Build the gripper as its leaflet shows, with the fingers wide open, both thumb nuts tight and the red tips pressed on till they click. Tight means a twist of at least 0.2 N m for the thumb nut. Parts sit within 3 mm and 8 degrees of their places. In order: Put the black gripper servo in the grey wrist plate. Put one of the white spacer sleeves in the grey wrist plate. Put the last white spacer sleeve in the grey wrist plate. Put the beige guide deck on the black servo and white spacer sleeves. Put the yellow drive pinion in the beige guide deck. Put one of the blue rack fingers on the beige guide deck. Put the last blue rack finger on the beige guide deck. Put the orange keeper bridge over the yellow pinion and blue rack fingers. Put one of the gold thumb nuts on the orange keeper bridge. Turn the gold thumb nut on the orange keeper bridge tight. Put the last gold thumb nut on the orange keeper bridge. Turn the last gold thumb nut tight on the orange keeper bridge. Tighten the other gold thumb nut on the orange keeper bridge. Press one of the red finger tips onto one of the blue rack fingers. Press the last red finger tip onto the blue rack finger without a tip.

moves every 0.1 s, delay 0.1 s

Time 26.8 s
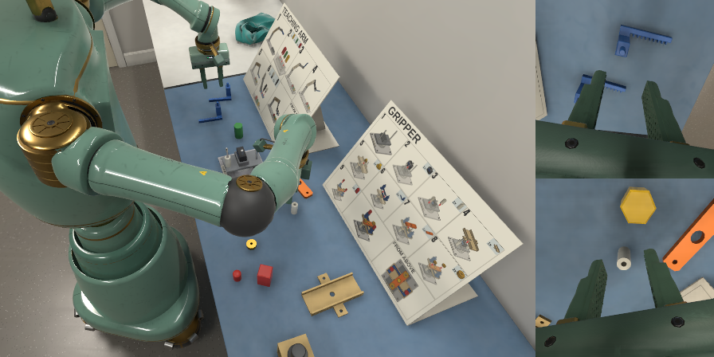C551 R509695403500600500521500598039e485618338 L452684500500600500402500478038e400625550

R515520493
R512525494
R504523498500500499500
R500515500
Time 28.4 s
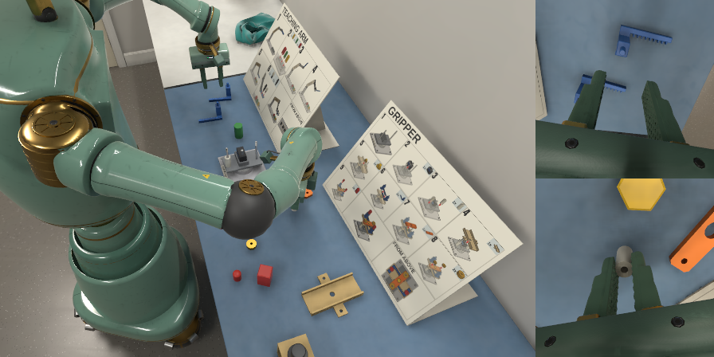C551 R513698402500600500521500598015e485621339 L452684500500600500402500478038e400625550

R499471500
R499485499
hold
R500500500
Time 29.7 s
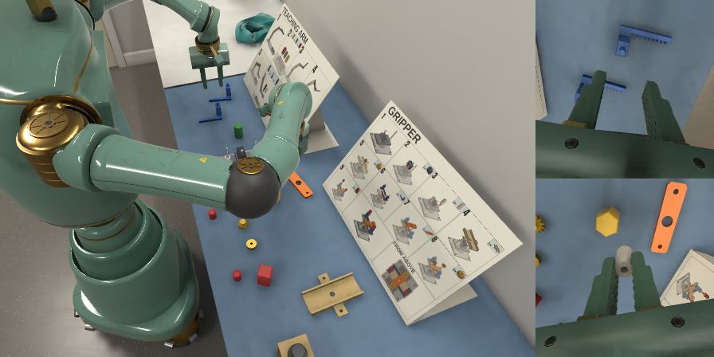C551 R504680415500600500570500572015e487613346 L452684500500600500402500478038e400625550

R480495529500537500500
R480498530500537500500
R480499531500536500500
R479500532500535500500
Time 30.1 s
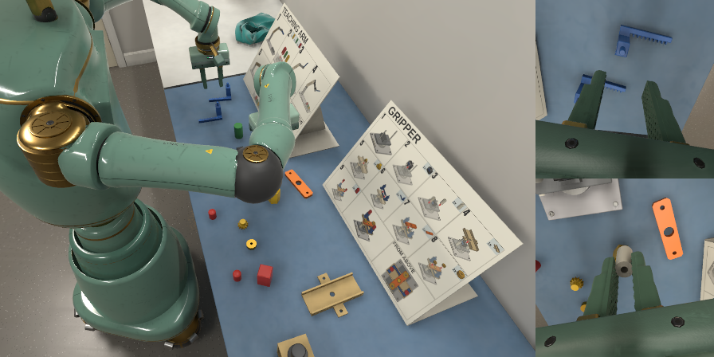C551 R496678427500600500597500526015e488618357 L452684500500600500402500478038e400625550

R478499532500532500500
R480499528500525500500
R484500523500518499500
R491500513500510499500
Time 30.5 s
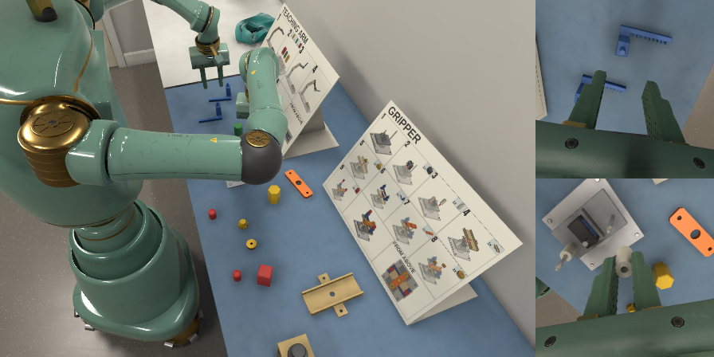C551 R488678440500600500599500485015e488621368 L452684500500600500402500478038e400625550

hold
R499499500
hold
hold
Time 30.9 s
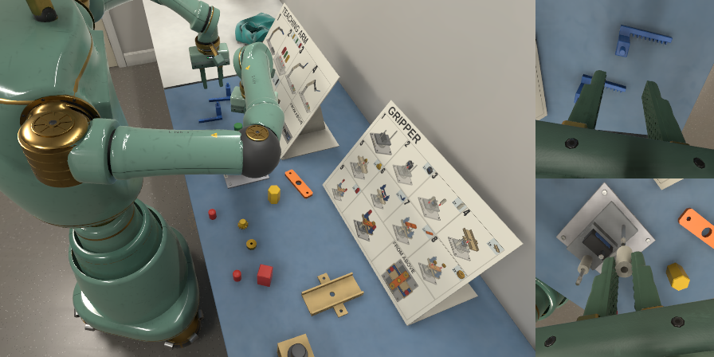C551 R486678442500600500598500479015e488621369 L452684500500600500402500478038e400625550

R500500500
R500502501
R500504502
R500505503
R500504503
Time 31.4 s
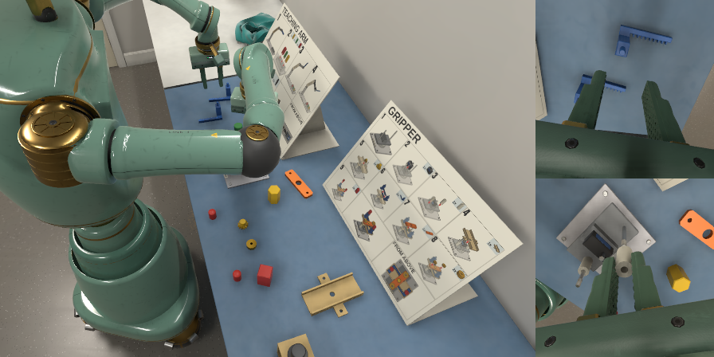C551 R486679443500600500598500479015e488622370 L452684500500600500402500478038e400625550

R500504501
R500504500501500500500
R500505500
R500505500
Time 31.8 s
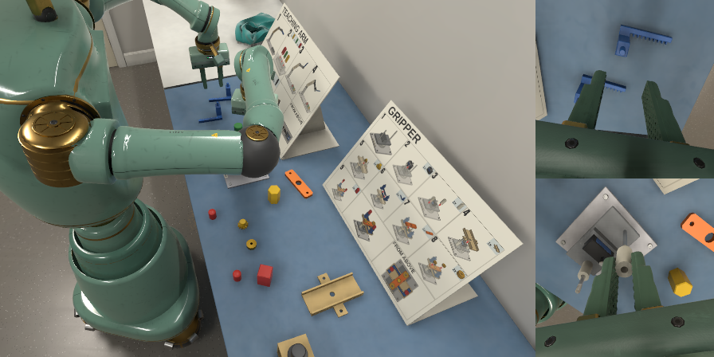C551 R486682443500600500598500479015e487623370 L452684500500600500402500478038e400625550

R499505500
R499507500
hold
R500501500
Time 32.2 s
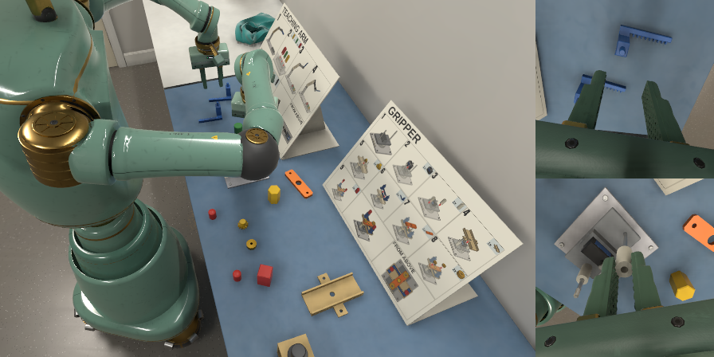C551 R486684443500600500598500479015e487624371 L452684500500600500402500478038e400625550

hold
hold
R500510500
R500520500
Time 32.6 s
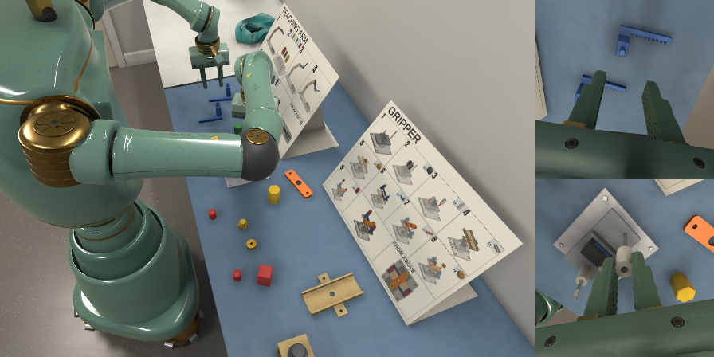C551 R486685443500600500598500479015e487625371 L452684500500600500402500478038e400625550

R499528500e495520502
R499529500
R499525500
R500518500500500500514
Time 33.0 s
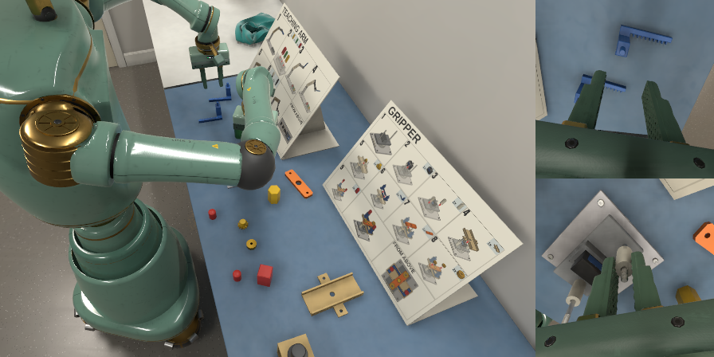C551 R486697443500600500598500479015e485633371 L452684500500600500402500478038e400625550

R500508500
R499502500
hold
R499497500
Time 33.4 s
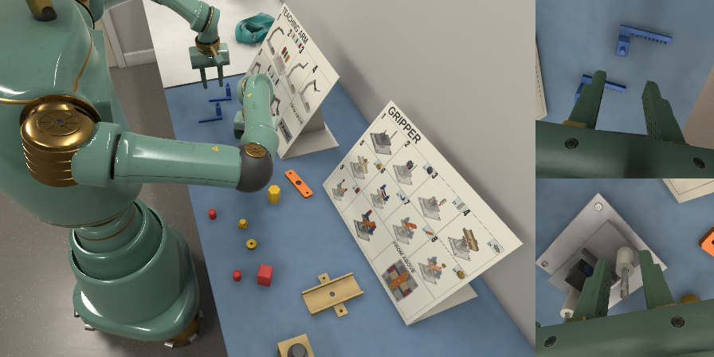C551 R486699443500600500598500479029e485634371 L452684500500600500402500478038e400625550

R500484500
R501468499
R501453498500501500500
R503446494500503500500
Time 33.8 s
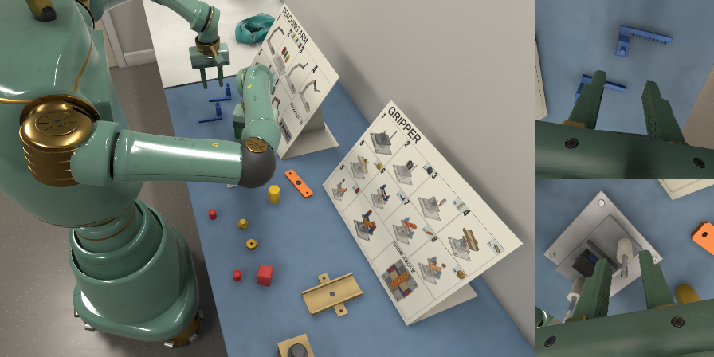C551 R487685443500600501598500478029e487627370 L452684500500600500402500478038e400625550

R511452478499506500500
R520466460499509500540
R527482447500512501540e500491450
R530493443500514501540e496497448
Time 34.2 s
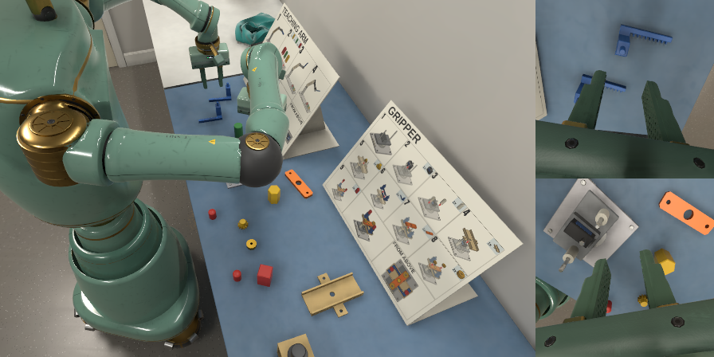C551 R494672429500600501594500467062e488618356 L452684500500600500402500478038e400625550

R530499441499515500514e492500448
R530499442499515500500
R530500442499516500500
R530500442499517500500
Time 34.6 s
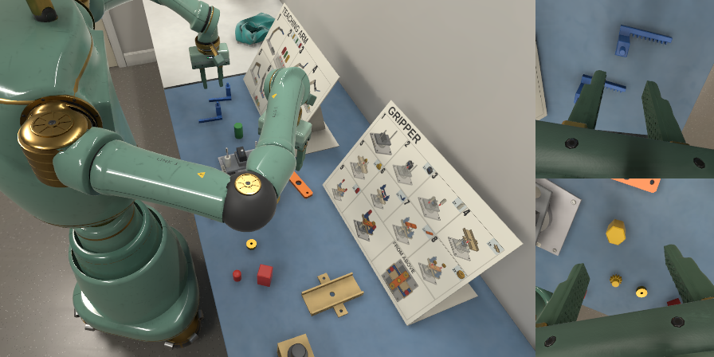C551 R509672402500600500583500444076e484617335 L452684500500600500402500478038e400625550

R529500442500518500500
R530500442500518500500
R530500443499517500500
R530500443499517500500
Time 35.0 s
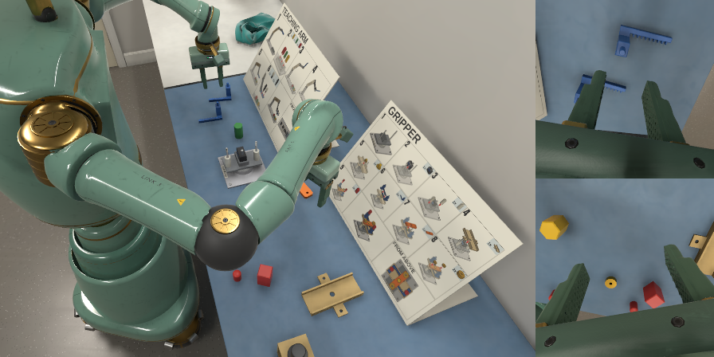C551 R520672380499600501568501427076e477616321 L452684500500600500402500478038e400625550

R529504443499516499500
R529511444499515499500
R526524450500514500500
R523535457500513500500
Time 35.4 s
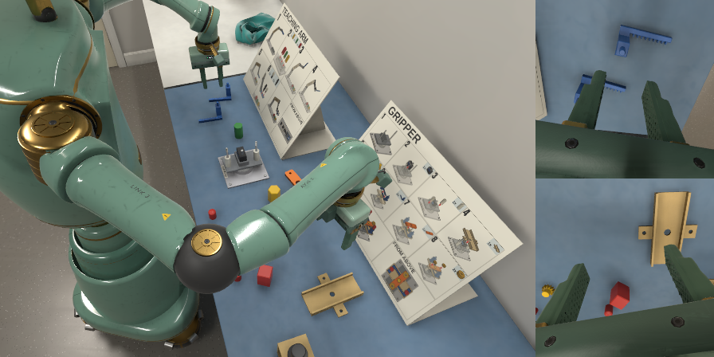C551 R532677357499600501551501414076e473618315 L452684500500600500402500478038e400625550

R517542467499511499500
R512542476499509499500
R508536484499506499500
R506528489499504499500
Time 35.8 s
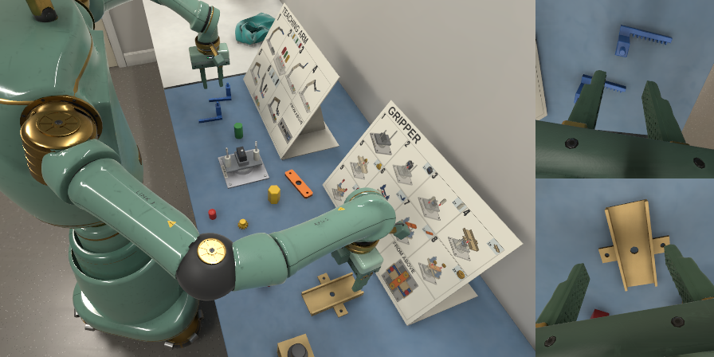C551 R537694346499600500538501408076e473625317 L452684500500600500402500478038e400625550

R503517495
R501506499
R500500500500500499500
hold
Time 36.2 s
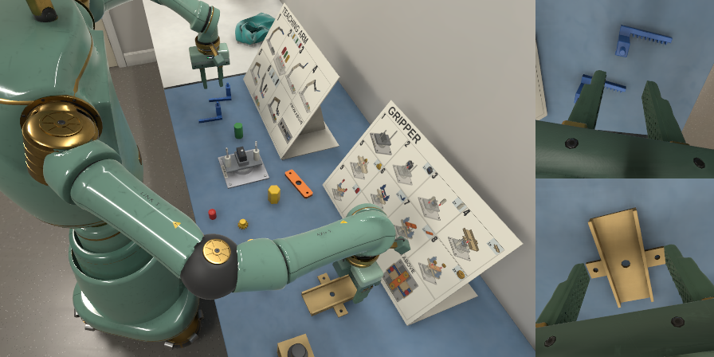C551 R538698344500600500536500407076e473627318 L452684500500600500402500478038e400625550

R499501501
R497512502
R496523503
R497526502
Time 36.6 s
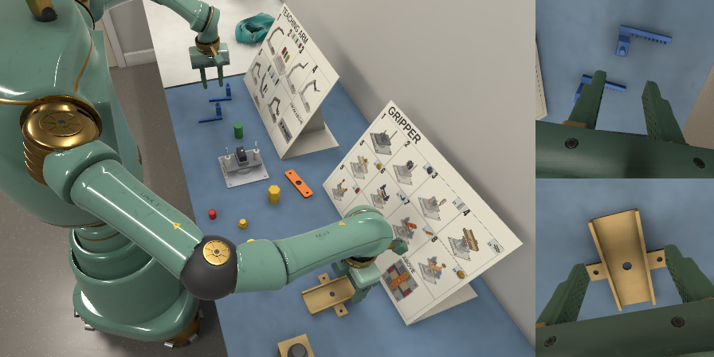C551 R537705345500600500536500407076e473629318 L452684500500600500402500478038e400625550

R498521501
R499513500
R499506500
R500501500
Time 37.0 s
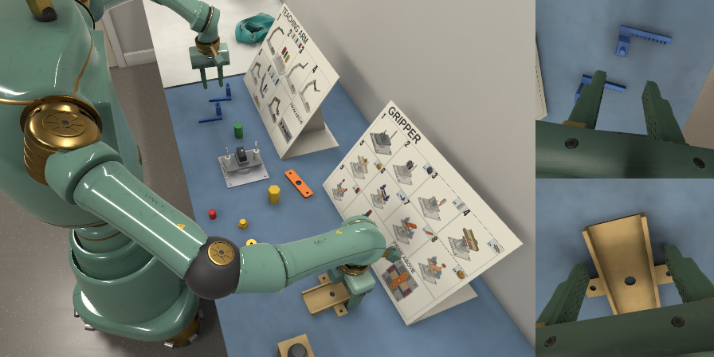C551 R537710345500600500536500407076e473632320 L452684500500600500402500478038e400625550

hold
R500500500500500500467
hold
hold
hold
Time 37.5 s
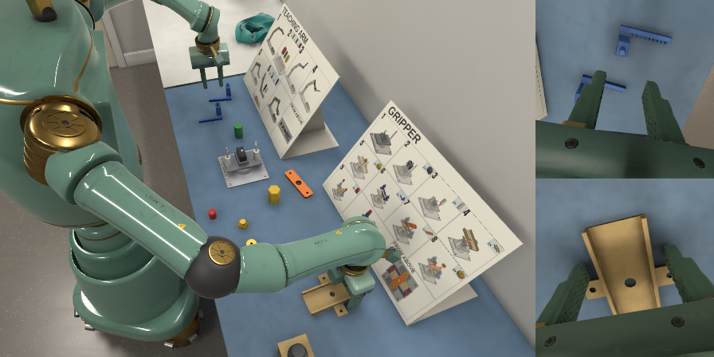C551 R537710345500600500536500407053e473632320 L452684500500600500402500478038e400625550

hold
hold
R499497500
R499488500
R500477500
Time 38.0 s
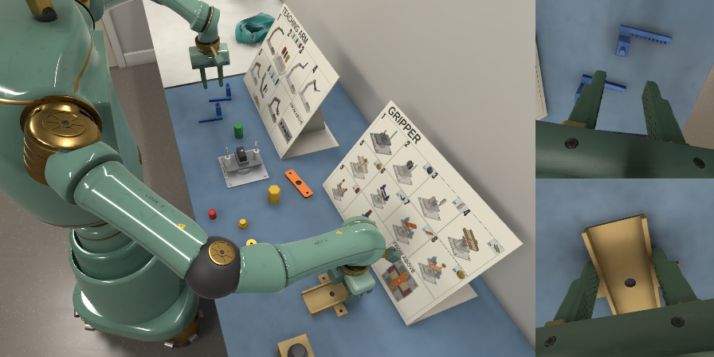C551 R537708345500600500537500407053e473631319 L452684500500600500402500478038e400625550

R500468500
R499466500
R499477499
hold
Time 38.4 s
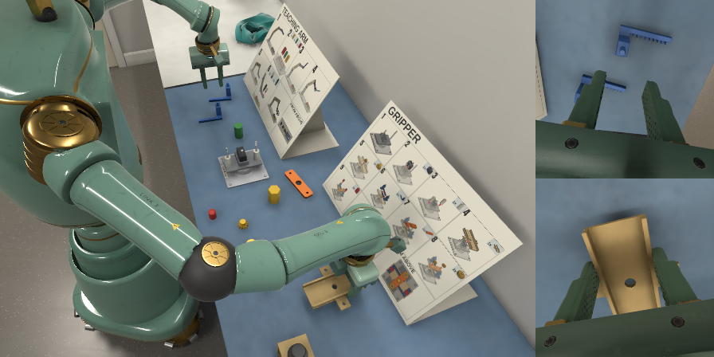C551 R537697345501600500536500407053e472626316 L452684500500600500402500478038e400625550

R500499500
hold
R499497502
R494488509500503500500
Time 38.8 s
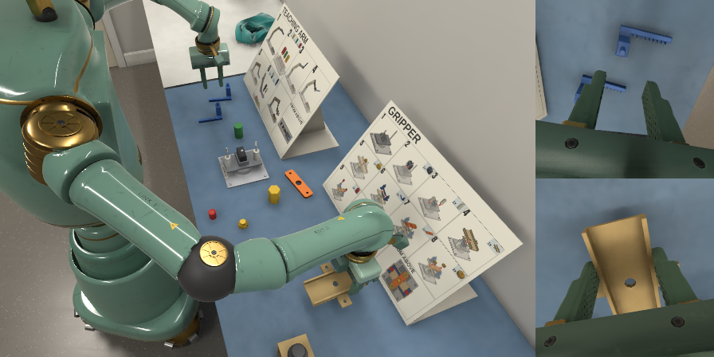C551 R537696346500600500536500407053e472625317 L452684500500600500402500478038e400625550

R487477520500508500500
R479471532500513500500
R473470543500518500500
R468477550500522501500
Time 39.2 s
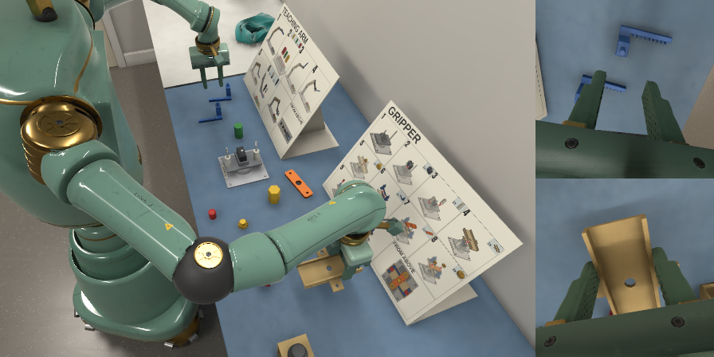C551 R529685358501600500519499402053e471622314 L452684500500600500402500478038e400625550

R466486554500525501500
R465494556500528501500
R464498557501530500500
R464499558501531500500
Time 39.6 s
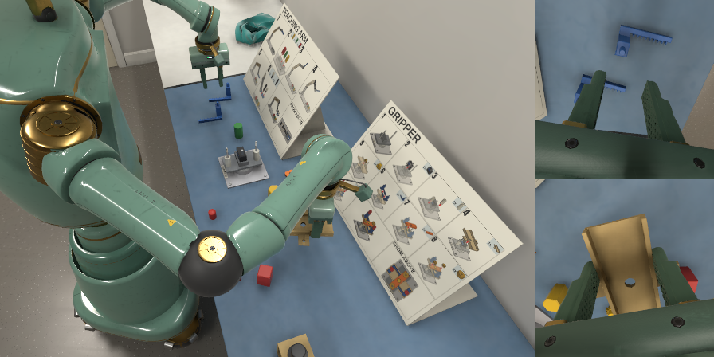C551 R517682378500600500485500401053e475624320 L452684500500600500402500478038e400625550

R464500557500531501500
R464499557500531501500
R463500557500532500500
R464499557500531500500
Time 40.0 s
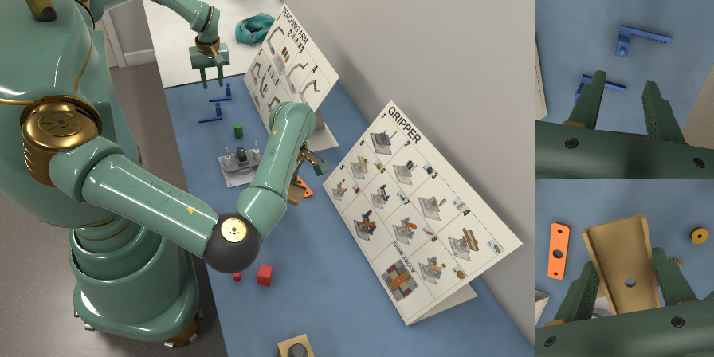C551 R500682405500600500439500421053e481631335 L452684500500600500402500478038e400625550

R464499557500529500500e511511549
R465499556500527500500e510503550
R466499555501525500500e508497551
R468500550501521500500e504498549
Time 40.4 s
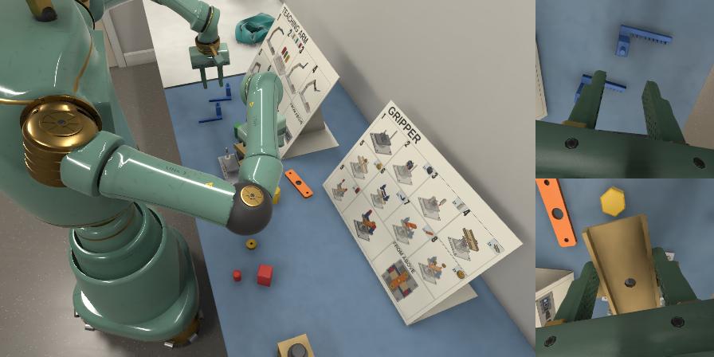C551 R487682426500600499415500448053e485633356 L452684500500600500402500478038e400625550

R472499545501517500500e500498545
R477499536501512500500e499497537
R483499526501508500500e498498527
R491500515
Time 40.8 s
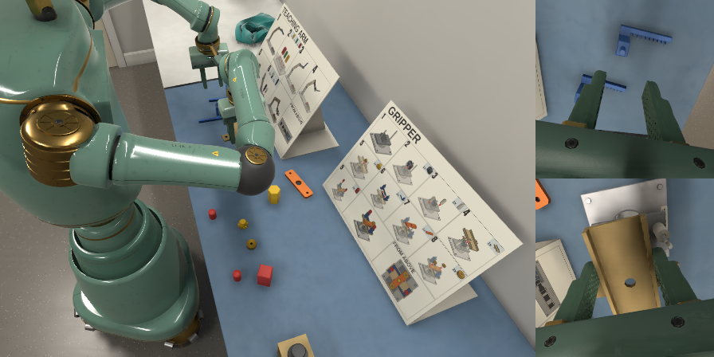C551 R476681444500600500405500469053e485632372 L452684500500600500402500478038e400625550

hold
R499500500
R499499499500500500500
hold
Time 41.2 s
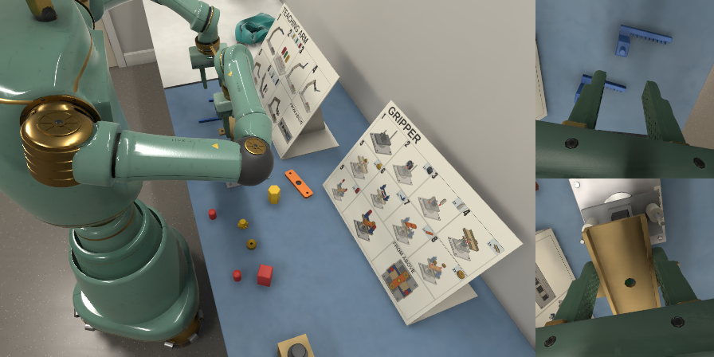C551 R475682446500600500405500470053e485632374 L452684500500600500402500478038e400625550

hold
R503500490
R506500480
R507500475
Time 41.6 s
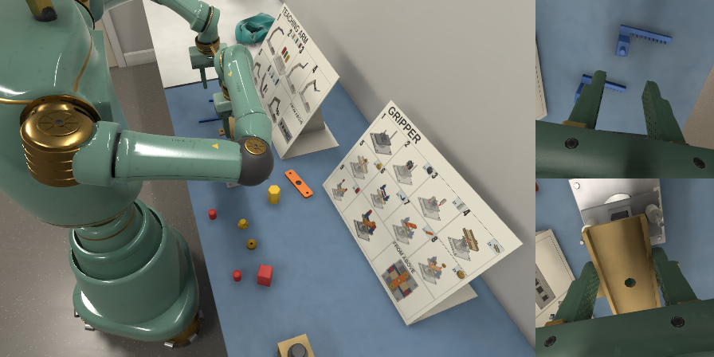C551 R476682442500600500405501470053e486632370 L452684500500600500402500478038e400625550

R506501476
R504505483
R502508490
R501506495
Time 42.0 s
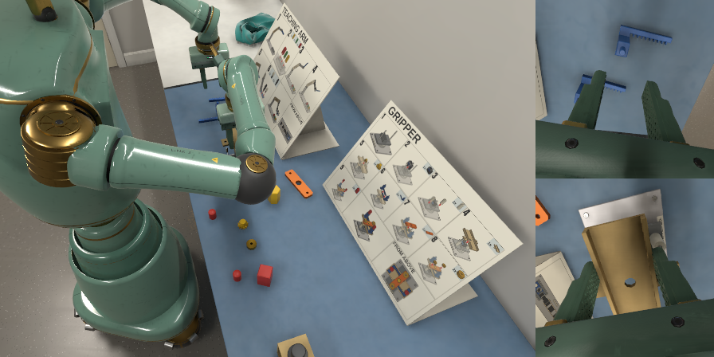C551 R478683435500600501405500470053e486633362 L452684500500600500402500478038e400625550

hold
R500500500
hold
hold
R499501500
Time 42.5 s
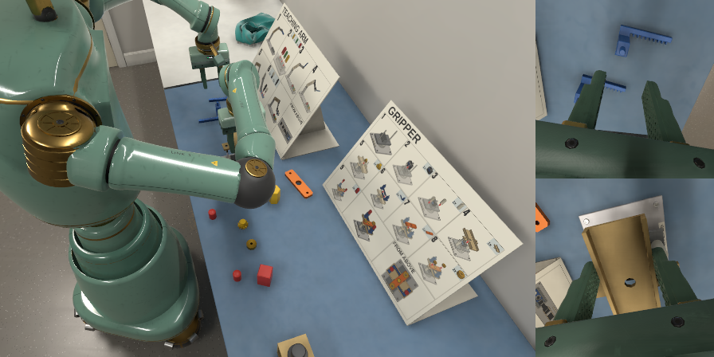C551 R478684434500600500405500470053e486633362 L452684500500600500402500478038e400625550

R499502500
R500504500
R500505500
R500505500
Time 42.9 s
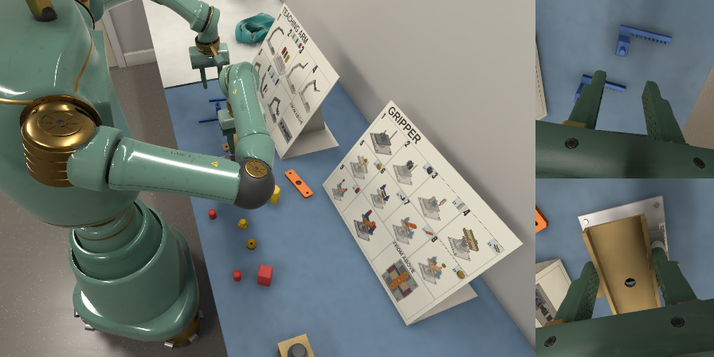C551 R478686434500600500405500470053e485634362 L452684500500600500402500478038e400625550

R499505500
hold
hold
hold
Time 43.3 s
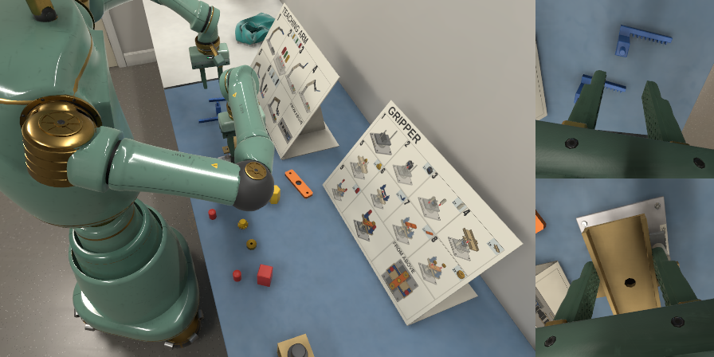C551 R478688434500600500405500470053e485635362 L452684500500600500402500478038e400625550

R500507500
R500515500
R499516499
R499512500500500500514
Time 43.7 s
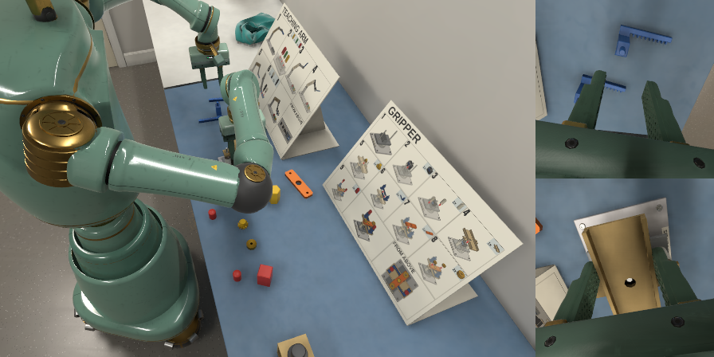C551 R478692434500600500405500470053e484638362 L452684500500600500402500478038e400625550

R500507500
hold
hold
hold
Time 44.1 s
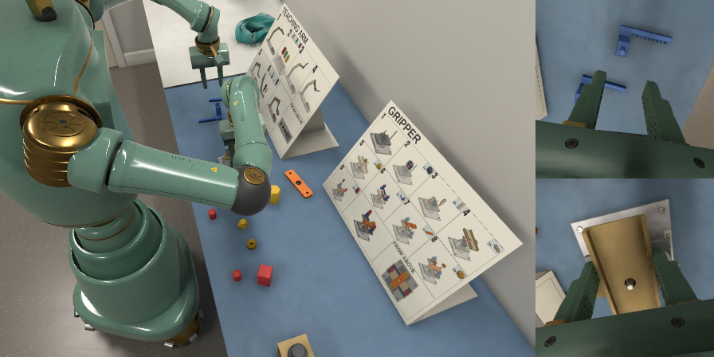C551 R478694434500600500405500470061e484639362 L452684500500600500402500478038e400625550

hold
R499497499
R499483500
R500469497
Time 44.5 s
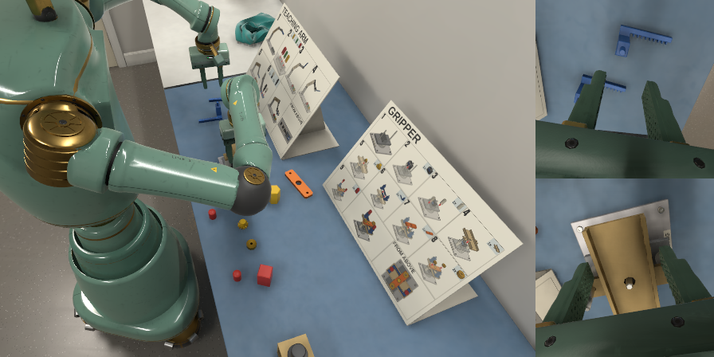C551 R478692434500600500405500470067e484638362 L452684500500600500402500478038e400625550

R500466481
R500472462
R501484445
R500496437499500501471
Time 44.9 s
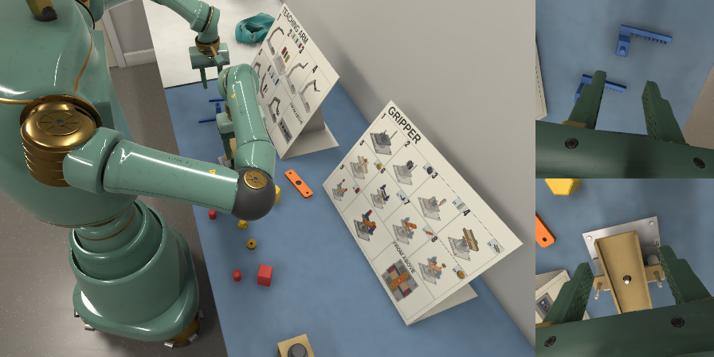C551 R479680421501600501405501470067e485631348 L452684500500600500402500478038e400625550

R500510436
R500520439
R499529448
R499532459
